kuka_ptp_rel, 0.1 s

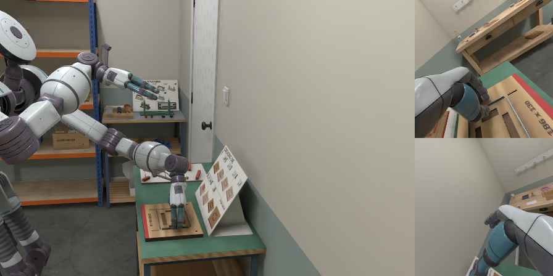R joints 104 54 -60 129 -147 102 -36, 702 -213 1435, 83 35 -43, 39 -92 2, 119, tips 21 -14 152, 30 130 154, 6 130 155. L joints 72 4 -56 58 69 -61 -39, 806 -194 865, 0 -6 -100, -27 96 -6, 12, tips 21 -42 153, 33 -74 154, 9 -74 154. Torso joints 521. Base. Camera 956 -1736 1729, -2 95 -30, 100 3 3

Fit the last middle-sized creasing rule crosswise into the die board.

R: PTP_REL {A1 0.02, A2 -0.07, A3 -0.03, A4 -0.03, A5 -0.03, A6 0.05, A7 0.00}
L: PTP_REL {A1 0.05, A2 1.01, A3 0.28, A4 1.50, A5 0.56, A6 -1.03, A7 -0.27}
L: GRIP(13.2)
